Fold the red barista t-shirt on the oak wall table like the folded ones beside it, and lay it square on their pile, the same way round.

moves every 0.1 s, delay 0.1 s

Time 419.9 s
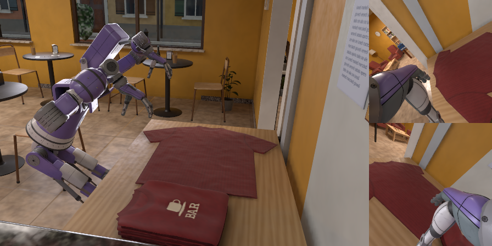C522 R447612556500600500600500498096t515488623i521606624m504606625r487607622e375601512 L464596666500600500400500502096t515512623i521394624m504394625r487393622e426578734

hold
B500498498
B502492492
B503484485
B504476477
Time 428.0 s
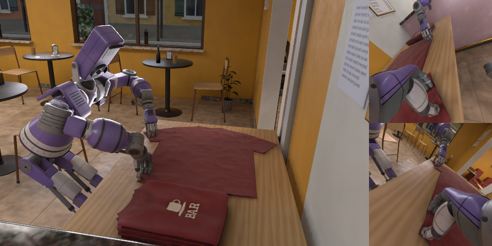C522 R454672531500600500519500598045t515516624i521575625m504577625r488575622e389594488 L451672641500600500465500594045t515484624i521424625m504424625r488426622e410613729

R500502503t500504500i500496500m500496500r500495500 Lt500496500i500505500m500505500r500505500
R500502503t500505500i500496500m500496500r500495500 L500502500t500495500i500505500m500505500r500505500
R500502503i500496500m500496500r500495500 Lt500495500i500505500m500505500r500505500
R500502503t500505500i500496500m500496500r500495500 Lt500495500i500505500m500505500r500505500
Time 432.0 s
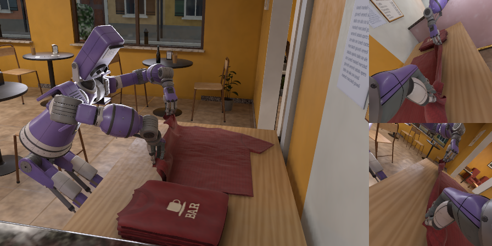C522 R469655532500600500522500598000t514538625i520552626m505553626r487548622e397587493 L480638635500600500467500594000t515462625i522448626m504451625r488453622e431608717

R511496499499501500500 L523493496e514496488
R507498499e505503502 L515497498
R505498499e503504500 L509497499
L504500500
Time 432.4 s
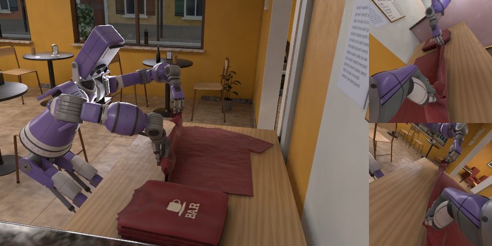C522 R473654532500600499523501597000t514538625i520552626m505553626r487548622e401587495 L489635633500600499467501595000t515462625i522448626m504451625r488453622e437606712

hold
L500500500
hold
hold
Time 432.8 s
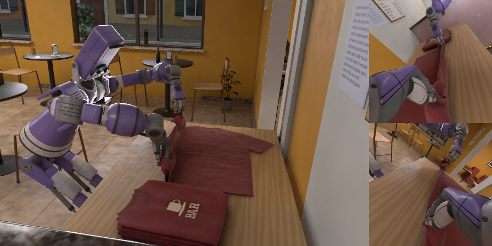C522 R473654531500600499523501597000t514538625i520552626m505553626r487548622e401588495 L489635633500600500467501594000t515462625i522448626m504451625r488453622e438606711

hold
hold
hold
hold
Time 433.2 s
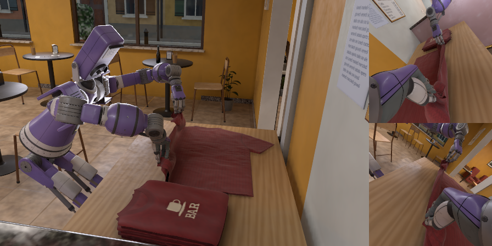C522 R473654531500600499523501597000t514538625i520552626m505553626r487548622e401588495 L489635633500600500467501594000t515462625i522448626m504451625r488453622e438606711

hold
hold
hold
hold
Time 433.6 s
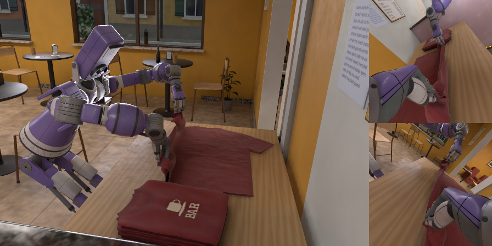C522 R473654531500600499523501597000t514538625i520552626m505553626r487548622e401588495 L489635633500600500467501594000t515462625i522448626m504451625r488453622e438606711

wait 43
R501500500 L502500499
R502499500 L505500499
R505499499 L510499498
R507499499 L515499498
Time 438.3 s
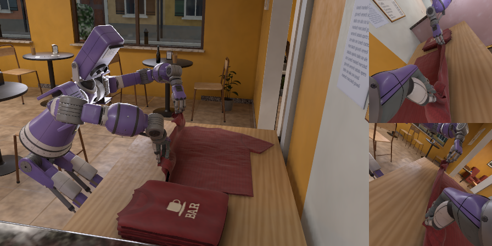C522 R474654531500600499523501597000t514538625i520552626m505553626r487548622e402588495 L491635633500600500467501594000t515462625i522448626m504451625r488453622e438606711

R510501499 L521501497500501500500
R512502498e509507504 L526503496
R514503497500501500500e510512503 L529506495
R515504497e511512504 L531509494
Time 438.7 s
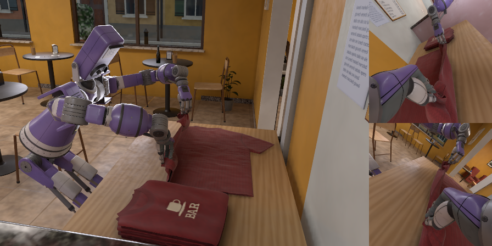C522 R478654531500600499523501597000t514538625i520552626m505553626r487548622e405589497 L500635631500600499468501595000t515462625i522448626m504451625r488453622e443606706

R515505498e512513505 L531511494
R515506498e512515505 L530513495501501500500
R514507498500501500500e511514505 L529516496
R513508498 L528517495
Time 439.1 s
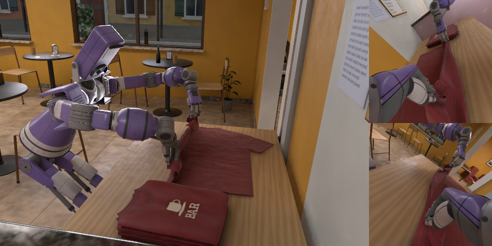C522 R484656529500600500524500597000t514538625i520552626m505553626r487548622e410595498 L512640628499600500469500595000t515462625i522448626m504451625r488453622e450608697

R512510498 L526519496500500499500t504463481
R513510498 L526521496
R512510498500501499500 L524522496
R511511498 L522524496500501500500
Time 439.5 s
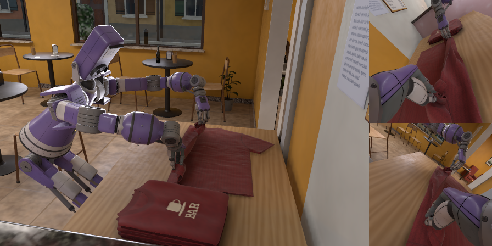C522 R489660529500600500524500597000t514538625i520552626m505553626r487548622e415599501 L523649626500600500469500595000t515462625i522448626m504451625r488453622e455610687

R510512498 L520525496
R509513499e510513507 L519527496
R507512499500501500500e506514504 L516527497500500499500
R505512499 L512524498
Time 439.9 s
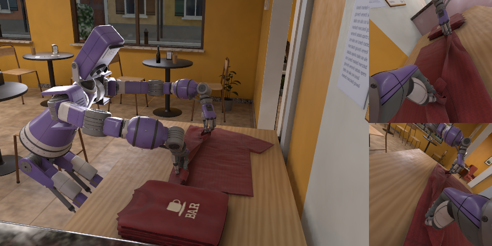C522 R493665528500600500525500597000t514538625i520552626m505553626r487548622e419603504 L531660624499600500470500595000t515462625i522448626m504451625r488453622e459615675

R504510499 L508520499
R503509500 L506518499
R503505499 L504513500
R501503500 L502508500
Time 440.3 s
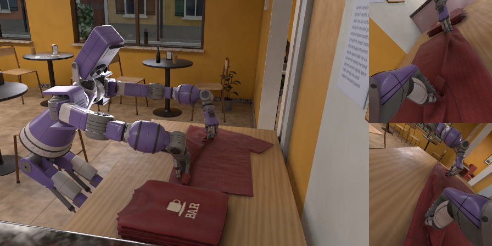C522 R495669527500600500526500597000t514538625i520552626m505553626r487548622e421607506 L534668624500600499470500596000t515462625i522448626m504451625r488453622e460618668

L501503500
R500501500
hold
L500500500500501500500
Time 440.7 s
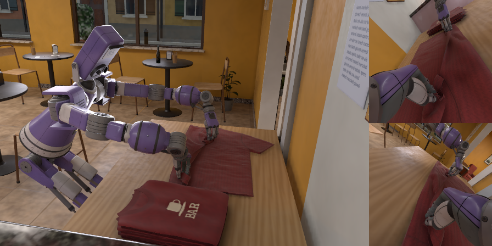C522 R495669527500600500526500597000t514538625i520552626m505553626r487548622e421607506 L535669624500600500470500595000t515462625i522448626m504451625r488453622e460619666

hold
hold
R500499500 L500499500
R500497500 L499497501
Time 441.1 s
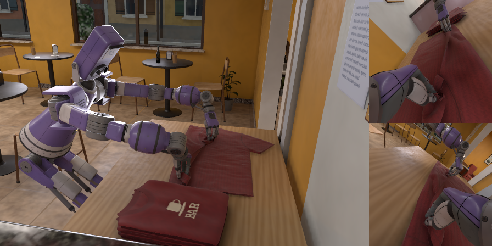C522 R495669527500600500526500597000t514538625i520552626m505553626r487548622e421607506 L535669624500600500471500596000t515462625i522448626m504451625r488453622e460619666

R499493499 L498493501
R499490500 L498490501
R498486500 L496486500
R497484501 L495483501e497490514
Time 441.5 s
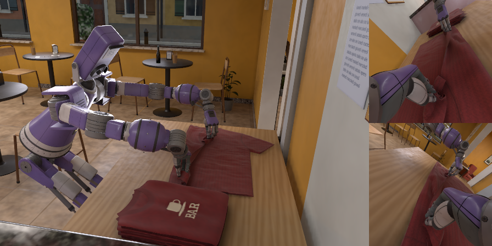C522 R495666527500600500526500597000t514538625i520552626m505553626r487548622e420606506 L534666624500600500471500596000t515462625i522448626m504451625r488453622e460618668

R495481501 L492480502
R493480501 L490477502
R490480501 L488477502
R487480502 L487476502
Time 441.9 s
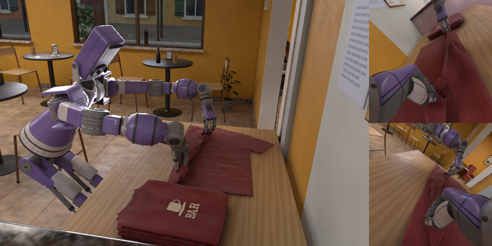C522 R493659528501600500526500597000t514538625i520552626m505553626r487548622e418602504 L531657625500600500471500596000t515462625i522448626m504451625r488453622e459614675

R482481503 L484477503
R478483503500499501500 L482478503500499500500
R476488503 L479479503
R475493503 L477480504
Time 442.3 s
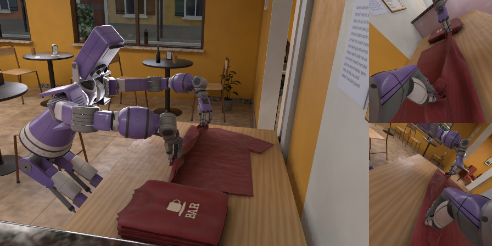C522 R485651529500600500525500597000t514538625i520552626m505553626r487548622e411597499 L524648626501600500470500595000t515462625i522448626m504451625r488453622e456611683

R475499503500499500500 L476482505
R476504503500498500500 L475484505500499501500e489491521
R476508504 L475487504
R476511503500498501500 L474489505
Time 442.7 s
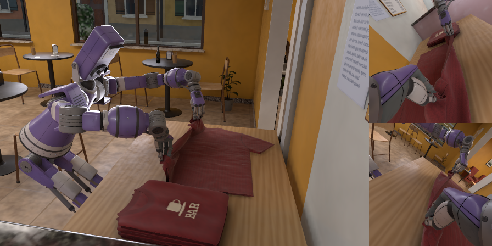C522 R475651531500600499524500597000t514538625i520552626m505553626r487548622e402596493 L514641628500600500469500595000t515462625i522448626m504451625r488453622e452608693

R476513503 L473490505
R477514504501499500500 L472491505500499500500
R478515504501499500500 L472494505
R478515503500498500500 L472497505
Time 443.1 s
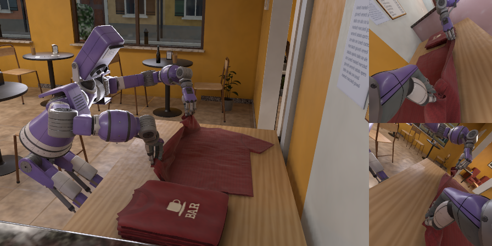C522 R465657533500600500522500598000t514538625i520552626m505553626r487548622e394598489 L502637631501600500468500595000t515462625i522448626m504451625r488453622e446607702

R479516503 L473501505
R480517503 L474504504e484499516
R482517503 L476508504
R484517502500499500500 L478511504
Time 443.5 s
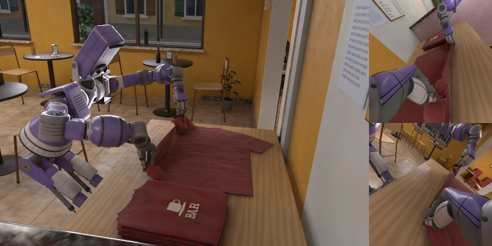C522 R456663535500600500520500598000t514538625i520552626m505553626r487548622e388600487 L491637633501600500468500595000t515462625i522448626m504451625r488453622e440607710

R487516501 L481513504
R490513502 L483512503
R491511501 L486510502
R493509501 L490509501
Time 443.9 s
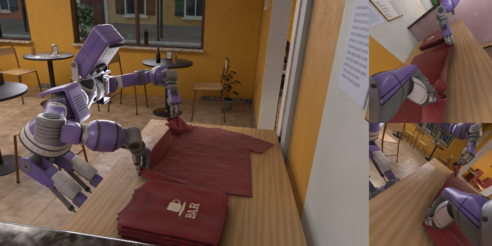C522 R451670536500600500520500598000t515538625i520552626m505553626r487548622e384602485 L483642634500600500468500595000t515462625i522448626m504451625r488453622e434608715

R496506501 L494506501
R498504500 L496504501
hold
hold
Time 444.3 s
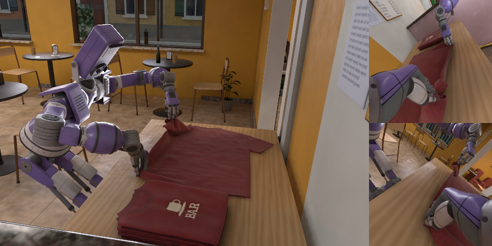C522 R450672536500600500520500598000t514538625i520552626m505553626r487548622e383603485 L481645635500600500468500595000t515462625i522448626m504451625r488453622e432609717

hold
R500501499
R499501498t504527487i499485493m499494496r499504500
R499501497t501503497i501506500m499511500r498520502
R499500496t501478500i502526500m500521500r499528501
R500500496t501469501i503526500m501524500r500525499
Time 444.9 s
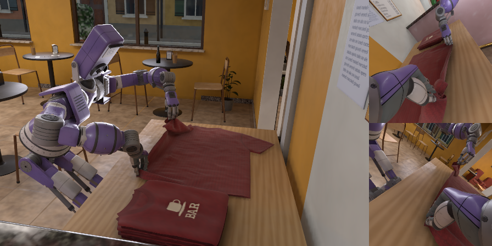C522 R449672535500600500520500598001t513539624i518554626m504556625r486554623e383603485 L481645635500600500468500595000t515462625i522448626m504451625r488453622e432609717

R500500497t500473501i502522498m500517500r502514498
R500500498t500488500i502518497m500512500r501510498
R499500498t500497500i501508499m500509500
R499500497i500501501m500507500
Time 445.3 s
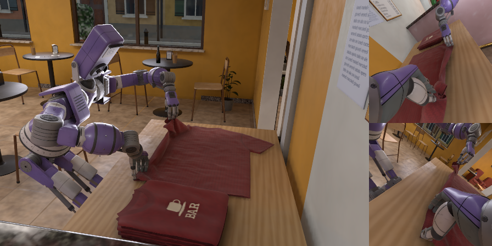C522 R449672534500600500520500598056t515510624i522583625m504580625r487580622e382603485 L481645635500600500468500595000t515462625i522448626m504451625r488453622e432609717

R500500497i499496501
R500500497
R500500498t501502500r500498500
R500500497t501507499i500497500m500498500r500496500
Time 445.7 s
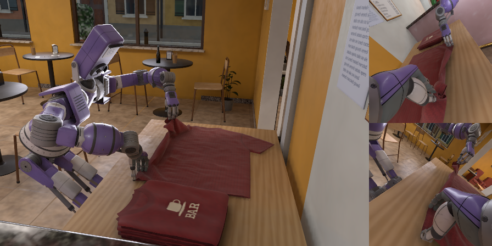C522 R449672533500600500520500598060t515510625i521584625m504587625r487584621e381603485 L481645635500600500468500595000t515462625i522448626m504451625r488453622e432609717

R500500497t501513499i500494500m500496500
R499500497t501515499i500492500m500494500r500497500
R499500497t500509499m500494500r500496500
R499501497t500503500i500496500m500494500r500494500
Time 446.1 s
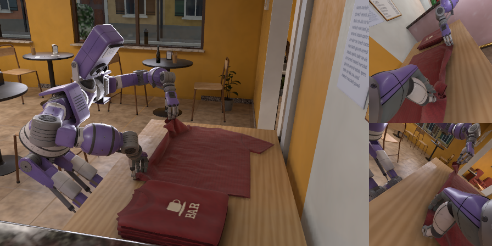C522 R449672532500600500520500598044t516521624i521578625m504583625r487580621e381603484 L481645635500600500468500595000t515462625i522448626m504451625r488453622e432609717

R500501497i500497500m500495500r500493500
R500500497t499498501r500494500
R500500497m500497500
Rr500497500
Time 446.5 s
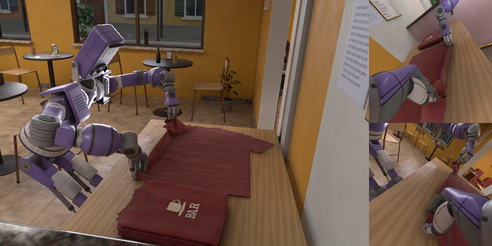C522 R449672530500600500520500598036t516524624i521573625m504577625r487572621e380604484 L481645635500600500468500595000t515462625i522448626m504451625r488453622e432609717

Rm500498500
Ri500499500r500498500
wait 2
Rt500506499i500497500m500497500 L499500500
R500499500t501514497i500492499m500495499 L498501500
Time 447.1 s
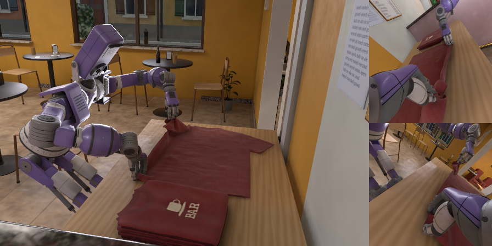C522 R449672530500600500520500598036t515523624i521572625m504575625r487569621e380604484 L481645635500600500468500595000t515462625i522448626m504451625r488453622e432609717

R500497499t502522493i500487497m500492498r500499500 L497501500
R500495499500501500500t501516496r500497500 L496502501
R500494499t500504500i500497500m500496500r500496500 L494503501
R500493500500501500500t499494503i500502502r500496500 L492503501
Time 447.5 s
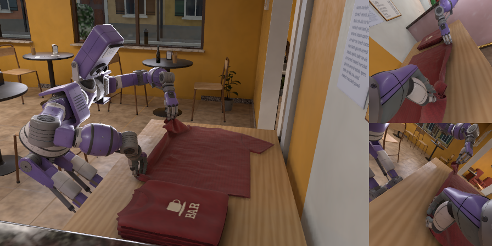C522 R449671530500600500520500598006t516543619i521560623m504568624r487567621e380603484 L480645635500600500468500595000t515462625i522448626m504451625r488453622e431609717

R501492500500502500500t499480505i500510503m500503502r500505500 L490504501
R501492499500503500500m500504501 L489504502
R501494498500507500500 L488505502
R501496499500507500500i500502500 L492503501
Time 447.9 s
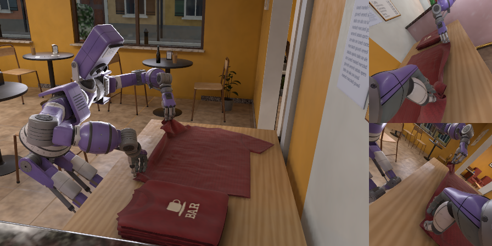C522 R449668529500600500523500597026t515527624i521568626m504569625r487569621e379603484 L476647636500600500468500595000t515462625i522448626m504451625r488453622e428610719

L497502500
R500500500
R500500500 L500500500
hold
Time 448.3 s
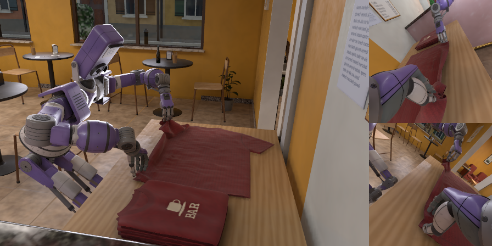C522 R449667529500600500529500596032t515523625i521570626m504570625r487571621e377603484 L474648636500600500468500595000t515462625i522448626m504451625r488453622e427610720

hold
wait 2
R500500500500501500500
R500500500500502500500 L499501500
R500499500500504500500 L497502500
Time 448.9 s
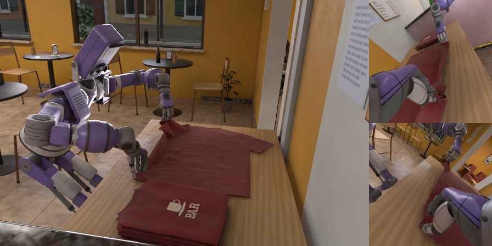C522 R449667529500600500530500596032t515523625i521570626m504570625r487571621e377603484 L474648636500600500468500595000t515462625i522448626m504451625r488453622e427610720

R500499499500507500500 L495502501
R500498499500509500500 L493503501
R501498499500511500500 L492504501
R501497499500514500500 L491505501
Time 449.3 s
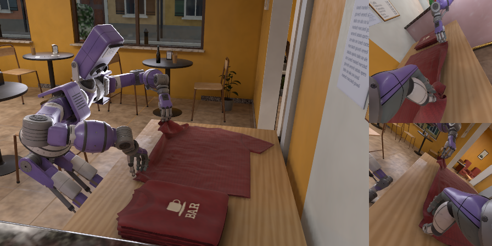C522 R449666529500600499539500592032t515523625i521570626m504570625r487571621e375603483 L471649636500600500468500595000t515462625i522448626m504451625r488453622e426610721

R501498499501516500500 L490506501
R500498499501516500500 L489506501
R500498499500516500500 L489507501
R501499499500516500500 L490507501
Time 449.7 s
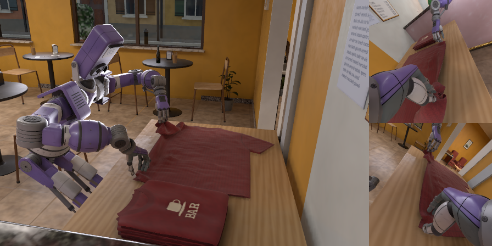C522 R449665528500600500559500581032t515523625i521570626m504570625r487571621e370604483 L467651637500600500468500595000t515462625i522448626m504451625r488453622e423610723

R501499499500517500500 L490508501
R500500499500517500500 L490508501
R500499500500517500500 L490508501
R501500500500517500500 L491508501
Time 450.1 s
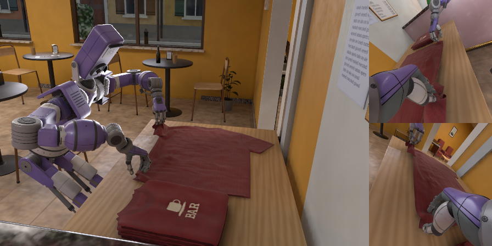C522 R450665528500600500576500564032t515523625i521570626m504570625r487571621e366605483 L463654638500600500468500595000t515462625i522448626m504451625r488453622e420611724

R501500500500517500500 L491508501500499501500
R501501499500517500500 L491508501
R500502499500518500500 L491509501
R500502500500518500500 L492509501
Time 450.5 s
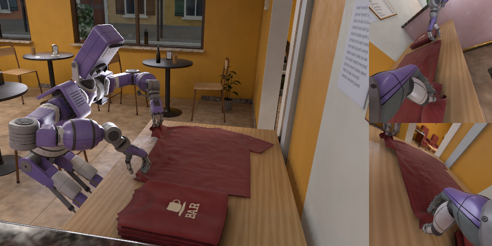C522 R450665528500600500590500544032t515523625i521570626m504570625r487571621e364606483 L459658638500600500467500594000t515462625i522448626m504451625r488453622e417611726

R501502500500517500500 L492510501
R501502500500517500500 L492510501500499500500
R500503500500517500500 L492510500
R500503500500515500500 L494509501
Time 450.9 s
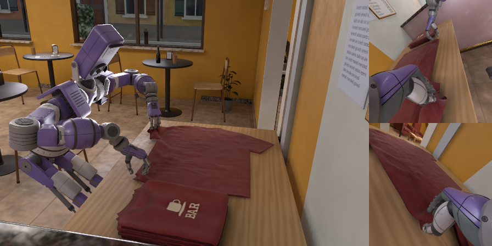C522 R450666528500600500598500520032t515523625i521570626m504570625r487571621e364606483 L456662639500600500467500594000t515462625i522448626m504451625r488453622e415612727

R501503500500513500500 L495508501
R501502500500511500500 L496507501
R500502500500509500500 L496505500
R500501500500505500500 L497503500
